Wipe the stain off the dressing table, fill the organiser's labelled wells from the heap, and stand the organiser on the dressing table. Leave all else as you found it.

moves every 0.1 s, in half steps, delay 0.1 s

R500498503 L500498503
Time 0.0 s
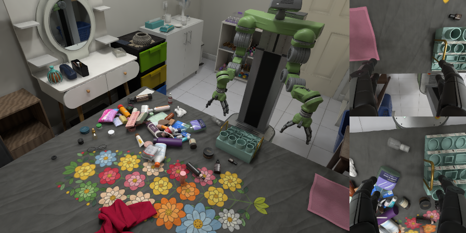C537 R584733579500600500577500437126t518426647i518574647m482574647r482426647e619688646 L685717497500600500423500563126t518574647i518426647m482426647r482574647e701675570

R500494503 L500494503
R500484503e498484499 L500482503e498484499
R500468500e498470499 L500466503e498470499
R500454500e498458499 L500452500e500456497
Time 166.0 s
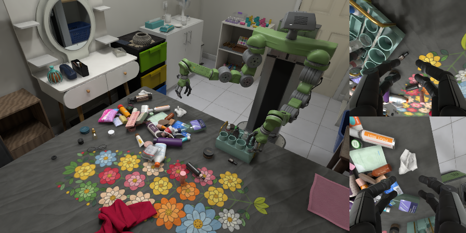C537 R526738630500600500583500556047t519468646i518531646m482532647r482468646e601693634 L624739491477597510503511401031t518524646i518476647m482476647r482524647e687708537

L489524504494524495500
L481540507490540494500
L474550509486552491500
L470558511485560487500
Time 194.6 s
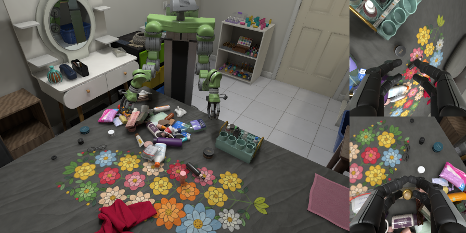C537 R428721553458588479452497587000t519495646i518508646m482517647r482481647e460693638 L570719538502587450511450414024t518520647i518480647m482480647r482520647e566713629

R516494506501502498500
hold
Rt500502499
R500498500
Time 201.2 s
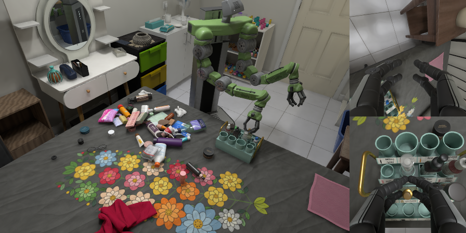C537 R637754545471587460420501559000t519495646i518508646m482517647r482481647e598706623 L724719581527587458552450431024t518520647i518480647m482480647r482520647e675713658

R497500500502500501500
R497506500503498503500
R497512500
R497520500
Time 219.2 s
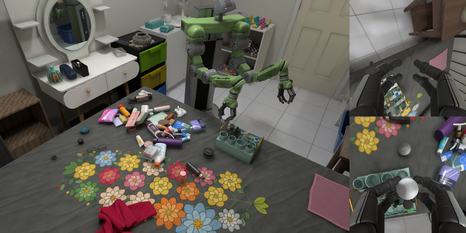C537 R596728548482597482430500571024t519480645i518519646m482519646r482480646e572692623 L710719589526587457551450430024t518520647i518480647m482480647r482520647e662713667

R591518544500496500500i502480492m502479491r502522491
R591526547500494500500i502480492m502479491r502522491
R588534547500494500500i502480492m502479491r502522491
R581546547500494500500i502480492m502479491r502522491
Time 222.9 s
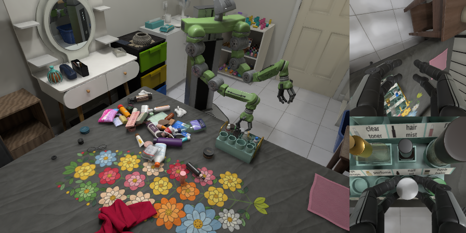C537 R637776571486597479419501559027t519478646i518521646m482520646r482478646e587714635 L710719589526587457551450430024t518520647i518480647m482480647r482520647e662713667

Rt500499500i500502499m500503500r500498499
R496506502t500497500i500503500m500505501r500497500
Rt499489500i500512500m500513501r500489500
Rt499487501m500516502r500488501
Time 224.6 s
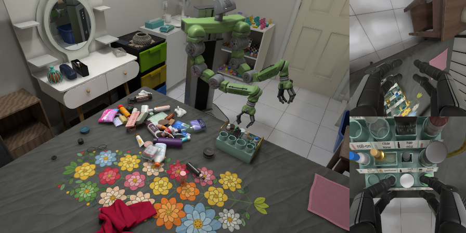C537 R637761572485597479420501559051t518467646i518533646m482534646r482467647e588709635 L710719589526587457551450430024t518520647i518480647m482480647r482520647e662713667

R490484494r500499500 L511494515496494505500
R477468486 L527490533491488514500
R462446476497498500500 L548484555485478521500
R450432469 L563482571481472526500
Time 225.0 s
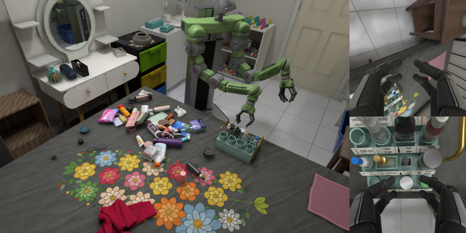C537 R634756570485597479419501559051t518467646i518533646m482534646r482467647e587708635 L714718593523586455558451435024t518520647i518480647m482480647r482520647e664713668

R441424459496498502500 L573478581477468530500
R436426452494500501500 L576478584476466532500
R431430445493498502500 L577478585475464534500
R428438443492498504500 L576478584473464532500
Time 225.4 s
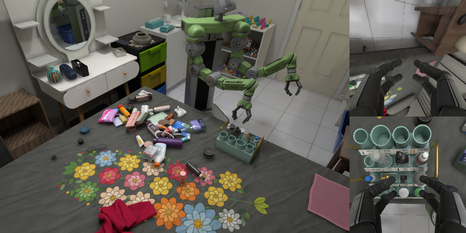C537 R622741561486596475419503558051t518467646i518533646m482534646r482466647e582703632 L729714609516583446581458459024t518520647i518480647m482480647r482520647e671711679

R425446437489498504500 L573478584470466530500
R422454435488498505500 L570480579473468527500
R419466432486496504500 L554484563478474520500
R417474431485496506500 L537486544484480513500
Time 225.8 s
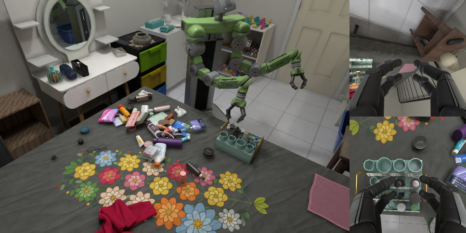C537 R604730546484593466417506556051t518467646i518533646m482534646r482466647e574699627 L746709627513573432596473490024t518520647i518480647m482480647r482520647e679709691

R414486431485496506500 L516494521492490506500
R413494433484496507500 L505496507
R412504440482496506500 L499498502
R419508448482496506500
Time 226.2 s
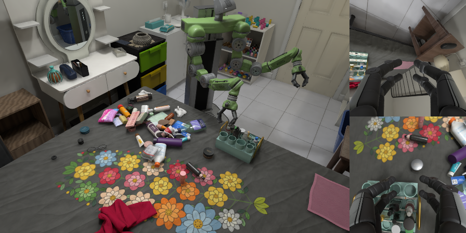C537 R589728533481588457415507553051t518467646i518533646m482534646r482466647e569701624 L748708629514571430597476495024t518520647i518480647m482480647r482520647e680708693

R434510461486498507500
R452506473491498505500
R476504488
R491500498497500500500
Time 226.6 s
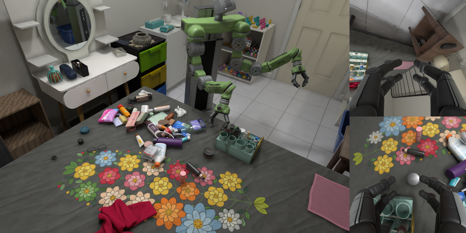C537 R576730525479584450414508550051t518467646i518533646m482534646r482466647e563706624 L748708629514571431597476495024t518520647i518480647m482480647r482520647e680708693

hold
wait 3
L497498500
hold
hold
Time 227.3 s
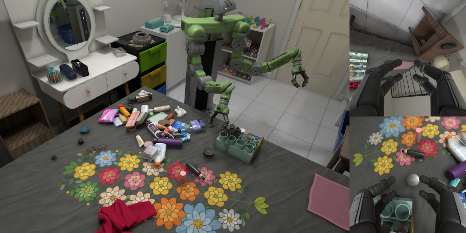C537 R576730525479584449414509551051t518467646i518533646m482534646r482466647e563706624 L748708629514571431597476495024t518520647i518480647m482480647r482520647e680709693

hold
B500497497
B501489486
B503477471
B504465456
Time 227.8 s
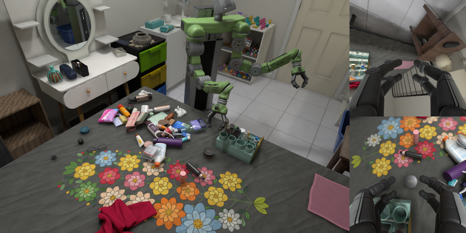C537 R566729524476583450416508554051t518467646i518533646m482533646r482466647e556706623 L742709621511570430597476491024t518520647i518480647m482480647r482520647e675709687

B504454444
B504446434
B504441428
L497496503 B504439425
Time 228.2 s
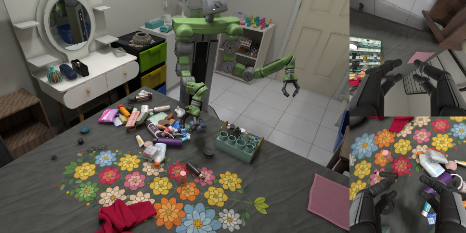C537 R520730521469584455426509566051t518467646i518533646m482533646r482466647e532706620 L709708589500571429594476476024t518520647i518480647m482480647r482520647e658709669

B504440425
B504443429
B504450437
B503458447
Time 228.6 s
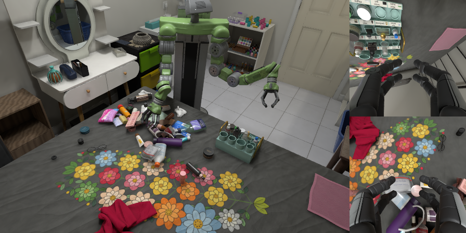C537 R460730529461584462441509580051t518467646i518533646m482533646r482466647e492706624 L659708556486571431587476457024t518520647i518480647m482480647r482520647e625708644

B503468460
B502480475
hold
hold
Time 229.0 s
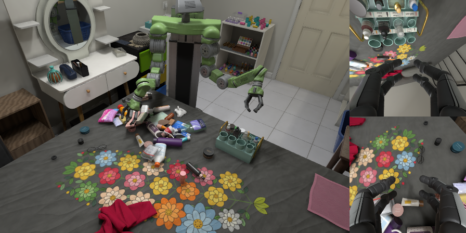C537 R431730538457584466450509586051t518467646i518533646m482534646r482466647e469706630 L631708544479571433582475448024t518520647i518480647m482480647r482520647e604709633

hold
hold
hold
hold
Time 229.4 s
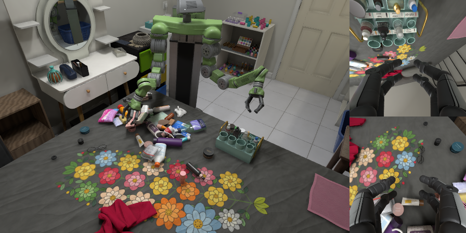C537 R433730537457583466450509586051t518467646i518533646m482533646r482466647e469706630 L633709544478571433582476448024t518520647i518480647m482480647r482520647e604709633

hold
hold
hold
R499504502 L499504502
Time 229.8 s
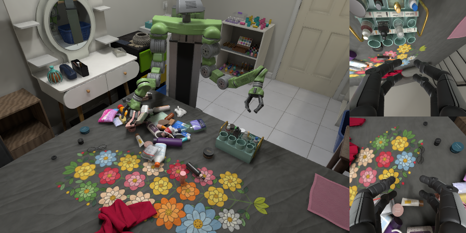C537 R432730537457584466450509586051t518467646i518533646m482533646r482466647e469706630 L633708544478571433582476448024t518520647i518480647m482480647r482520647e604709633

R499518502e498518499 L499516502e500518500
R499536502e500536500 L499534502e500536500
R499550502e500546500 L499546502e500548500
R499550502e500548500 L499550502e499548502
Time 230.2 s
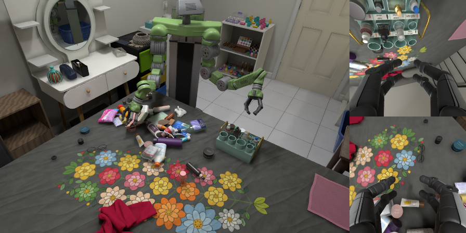C537 R432735537457584466450509586051t518467646i518533646m482533646r482466647e469710630 L633714544478571433582476448024t518520647i518480647m482480647r482520647e604712633

R500548503e500548500 L499546502e500548500
R500536503e500542497 L499534502e503542497
R499522502e499528494 L499518502e504528495
hold
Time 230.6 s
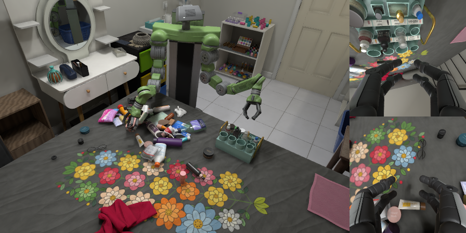C537 R432745538457584466450509586051t518467646i518533646m482533646r482466647e469720630 L633723544478571433582476448024t518520647i518480647m482480647r482520647e604722633

hold
R496500502
R481504505499500504500
R459510505498500509500
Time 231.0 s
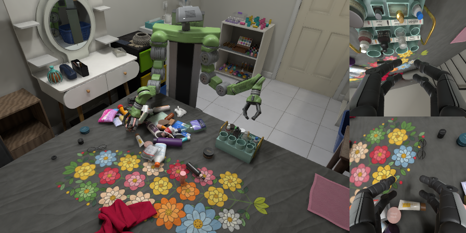C537 R431745537456583466450508586051t518467646i518533646m482533646r482466647e469721630 L633723544478571433582476448024t518520647i518480647m482480647r482520647e604723633

R433518509497500513500
R409522510496500517500
R394524511496500520500
R392526511495498522500
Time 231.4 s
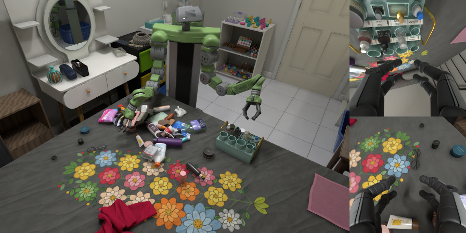C537 R416748539448578465449505586051t518467646i518533646m482533646r482466647e466724632 L633723544478571433582476448024t518520647i518480647m482480647r482520647e604723633

R390528513493498520500
R389528512492498519500
R386528512492498519500
R388528513492498519500
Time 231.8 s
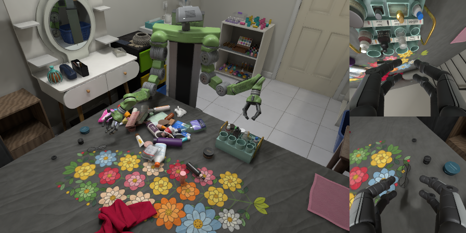C537 R393754541438568461447501585051t518467646i518533646m482533646r482466647e459729635 L633723544478571433582476448024t518520647i518480647m482480647r482520647e604723633

R388526513490498518500
R389526512489498517500
R392526511489498517500
R399524512490498515500
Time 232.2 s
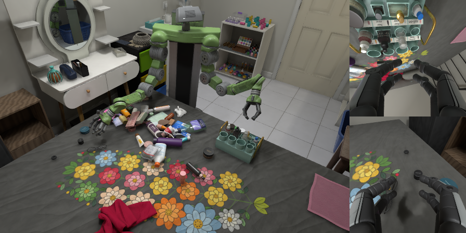C537 R367760543430557456446500584051t518467646i518533646m482533646r482466647e450732637 L633723544478571433582476448024t518520647i518480647m482480647r482520647e604723633

R421518510491498511500
R445512506492498509500
R471506504
hold
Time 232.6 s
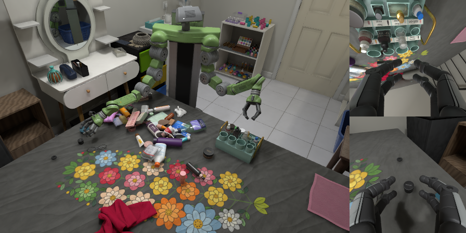C537 R354763545428550453445500584051t518467646i518533646m482533646r482466647e445732637 L632723544478571433582476448024t518520647i518480647m482480647r482520647e604723633

hold
hold
hold
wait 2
R493508496
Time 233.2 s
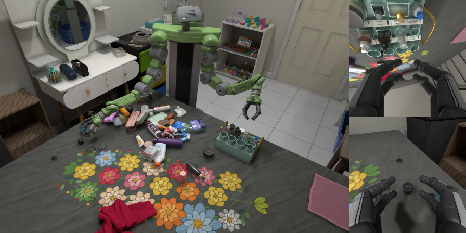C537 R354763545428550453445500584051t518467646i518533646m482533646r482466647e445732637 L632723544478571433582476448024t518520647i518480647m482480647r482520647e604723633

R485520490
R476532485
R471540481
R470540480
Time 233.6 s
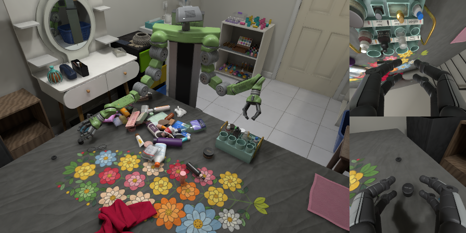C537 R350768542427550453445500584051t518467646i518533646m482533646r482466647e442731634 L632723544478571433582476448024t518520647i518480647m482480647r482520647e604723633

R473536483
R479528488
R486518491
R494508498
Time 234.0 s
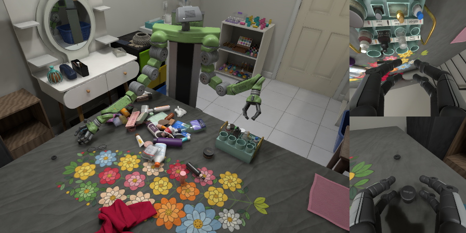C537 R345776538427550453445500584051t518467646i518533646m482533646r482466647e436724627 L632723544478571433582476448024t518520647i518480647m482480647r482520647e604723633

hold
R500500503
hold
hold
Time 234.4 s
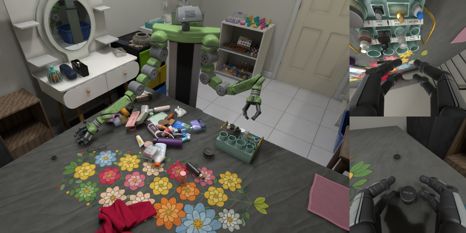C537 R344777538428550453445500584051t518467646i518533646m482533646r482466647e435724627 L632723544478571433582476448024t518520647i518480647m482480647r482520647e604723633

hold
Rt500502500i500498500m500497500r500503500
Rt500504500i500496500m500495500r500505500
Rt500504500i500496500r500505500
Rt500504500i500495500m500495500r500505500
Rt500504500i500496500m500495500r500506500
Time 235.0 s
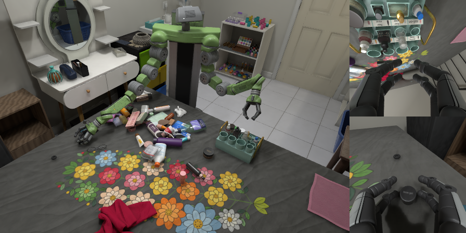C537 R344777538428550453445500584044t518470646i518530646m482529646r482471647e435724627 L632723544478571433582476448024t518520647i518480647m482480647r482520647e604723633

Rt500504500i500496500m500495500r500505500
Rt500504500i500496500m500495500r500505500
Rt500504500i500496500m500495500r500506500
Rt500504501i500496501m500501500r500501500
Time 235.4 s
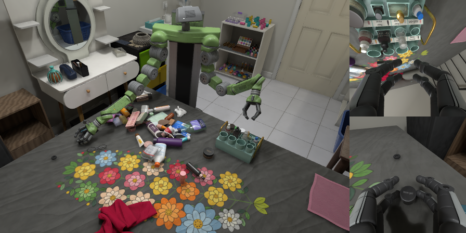C537 R344777538428550453445500584033t518476646i518524646m482525647r482476647e435724627 L632723544478571433582476448024t518520647i518480647m482480647r482520647e604723633

Rt500504500i500496500
Rt500505500i500495500r500500499
Rt500505500i500495500
Rt500505500i500495500m500499500
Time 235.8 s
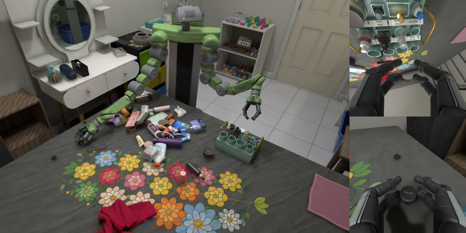C537 R344777538428550453445500584024t518481647i518520647m482527647r482475647e435724627 L632723544478571433582476448024t518520647i518480647m482480647r482520647e604723633

Rt500505500i500495500
Rt500505500i500495500
Rt500505500i500495500
Rt500505500i500495500
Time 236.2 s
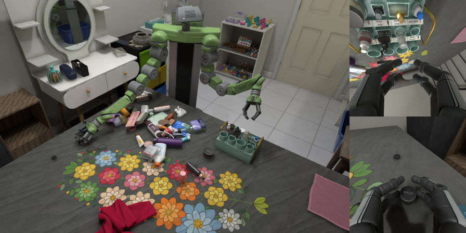C537 R344777538428550453445500584012t518487647i518514647m482526647r482475647e435724627 L632723544478571433582476448024t518520647i518480647m482480647r482520647e604723633

Rt500505500i500495500
Rt500505500i500495500
Rt500505500i500495500
Ri500495500
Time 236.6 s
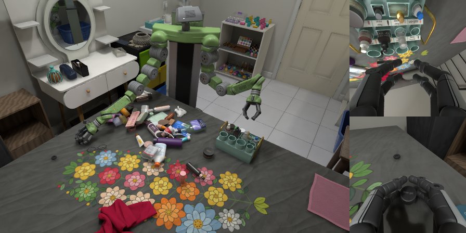C537 R344777538428550453445500584000t518494647i518508647m482526647r482475647e435724627 L632723544478571433582476448024t518520647i518480647m482480647r482520647e604723633

Rt500503498i500495497m500493498r500506498
Rt500508495i500487493m500485496r500514496
Rt500502498i500496497m500494499r500505499
hold
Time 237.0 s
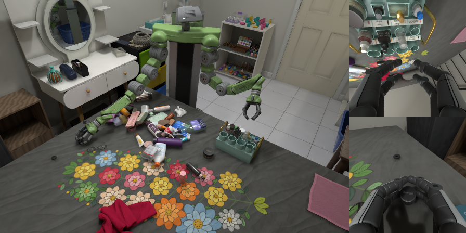C537 R344777538428550453445500584000t518495646i518506646m482524646r482476646e435724627 L632723544478571433582476448024t518520647i518480647m482480647r482520647e604723633

hold
Rr500505499
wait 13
Rt500502499i500497499
hold
hold
hold
hold
hold
hold
hold
hold
hold
R500496503
R500486503
R502474501
R500456500
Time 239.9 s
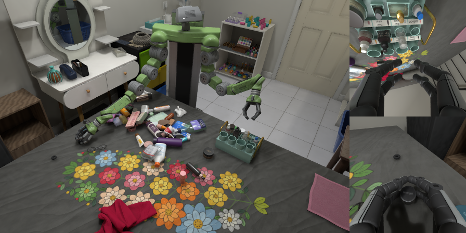C537 R344776538428550453445500584000t518494646i518507646m482525647r482476646e435724627 L632723544478571433582476448024t518520647i518480647m482480647r482520647e604723633

R500440500
R499442502
R500458503
R500478503
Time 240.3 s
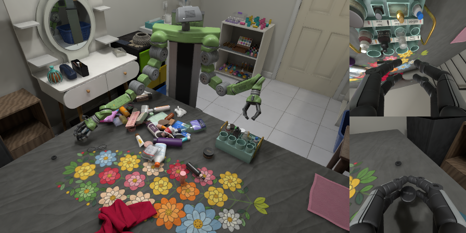C537 R344765538428550452445500584000t518494646i518507646m482525647r482476646e437723629 L632723544478571433582476448024t518520647i518480647m482480647r482520647e604723633

hold
hold
hold
hold
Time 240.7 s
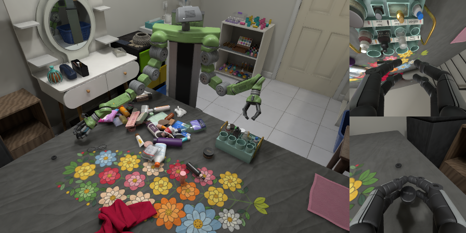C537 R344763538428550453445500584000t518494646i518507646m482525647r482476646e437723629 L632723544478571433582476448024t518520647i518480647m482480647r482520647e604723633

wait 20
R516488506
R537480512501500498500
R561468517503498497500
R580458517503498497500
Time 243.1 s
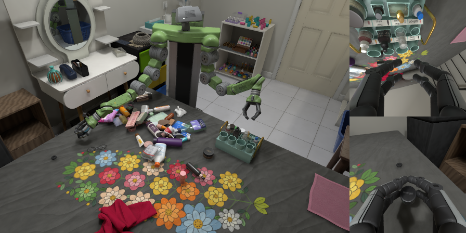C537 R348762539428551453445500584000t518494646i518507646m482525647r482476646e439726631 L632723544478571433582476448024t518520647i518480647m482480647r482520647e604723633

R593454513505496497500
R600452511507496495500
R603452508507496495500
R602454502509496495500
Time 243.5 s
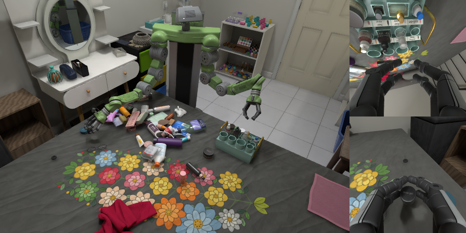C537 R366753542431554452443499582000t518494646i518507646m482525647r482476647e450730637 L632723544478571433582476448024t518520647i518480647m482480647r482520647e604723633

R602456499509496495500
R603456498508496496500
R606460497508496496500
R606460497510496498500
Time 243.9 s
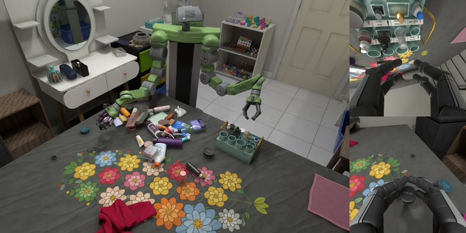C537 R388744542434559454440496580000t518494646i518507646m482525647r482476647e458730639 L633723544478571433582476448024t518520647i518480647m482480647r482520647e604723633

R606460497510498498500
R608462496508498499500
R609466497507498501500
R609468500507498501500
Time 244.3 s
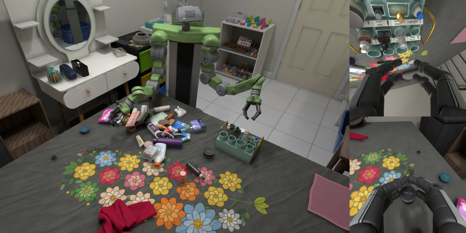C537 R413736541435562456438491578000t518494646i518507646m482525647r482476647e468727638 L633723544478571433582476448024t518520647i518480647m482480647r482520647e604723633

R610468503
R608472504504500501500
R609476507503500503500
R610478508502500504500
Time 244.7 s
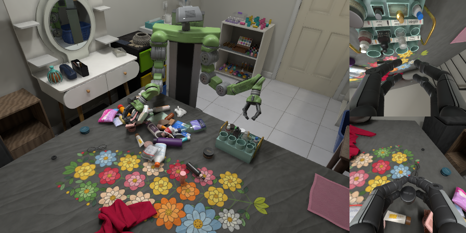C537 R435730541435563458438488577000t518494646i518507646m482525647r482476647e477724637 L633723544478571433582476448024t518520647i518480647m482480647r482520647e604723633

R608482512499500504500
R599486512
R578492510499500502500
R553494508499500502500
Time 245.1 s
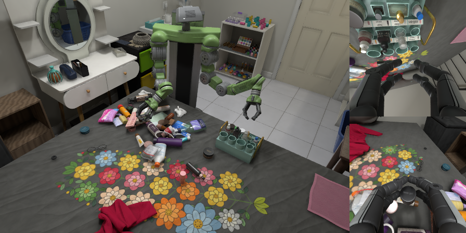C537 R455727543434561457438487577000t518494646i518507646m482525647r482476647e484722638 L633723544478571433582476448024t518520647i518480647m482480647r482520647e604723633

R527500505
hold
hold
hold
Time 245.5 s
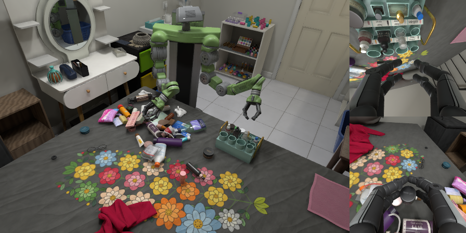C537 R462726544433560457438486577000t518494646i518507646m482525647r482476647e487722638 L633723544478571433582476448024t518520647i518480647m482480647r482520647e604723633

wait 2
R497498503
hold
R496498502
hold
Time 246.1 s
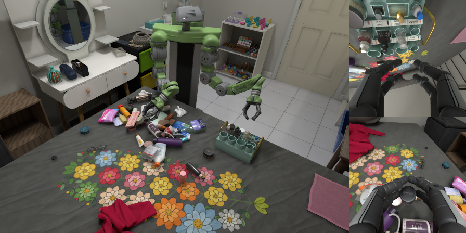C537 R462726544433561457438486577000t518494646i518507646m482525647r482476647e487722638 L633723544478571433582476448024t518520647i518480647m482480647r482520647e604723633

hold
hold
hold
B499505500
B498513500
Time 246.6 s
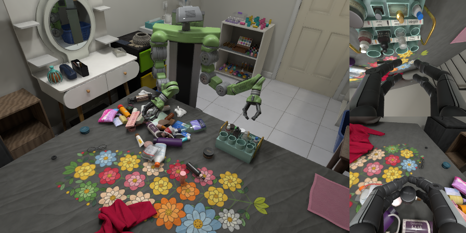C537 R462726544433561457438487577000t518494646i518507646m482525647r482476647e487722638 L633723544478571433582476448024t518520647i518480647m482480647r482520647e605723633

B496522500
R506496502 B494530501
B492538501
B491546501
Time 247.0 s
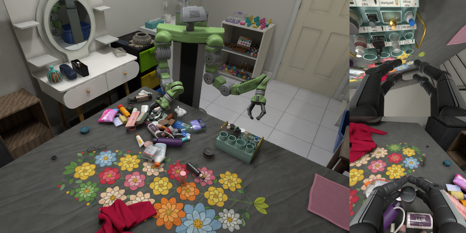C537 R474726544433561457438487577000t518494646i518507646m482525647r482476647e499722639 L645723545479571433582476448024t518520647i518480647m482480647r482520647e617723634

B490552500
B489558501
B488561501
B487565501
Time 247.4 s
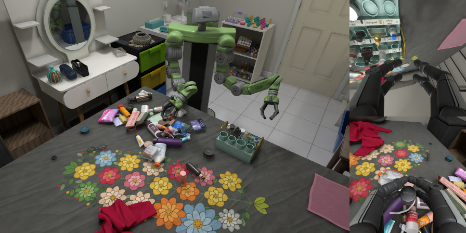C537 R495726545433561457438486577000t518494646i518507646m482525647r482476647e516722640 L666723546479571433582476449024t518520647i518480647m482480647r482520647e634723635

B487567501
B487568501
B486569502
B486568501
